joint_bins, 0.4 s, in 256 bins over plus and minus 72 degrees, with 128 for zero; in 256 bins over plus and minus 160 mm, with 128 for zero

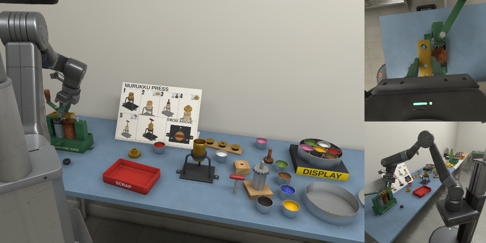R joints 22 38 71 26 63 102, 607 -192 1022, 30 30 -91, 71 -70 0, 32. Torso joints 469. Base. Camera -604 -27 1533, 75 -50 -43, -54 -84 3

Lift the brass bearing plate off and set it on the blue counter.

117 122 146 130 112 133 0 128 128 128 128
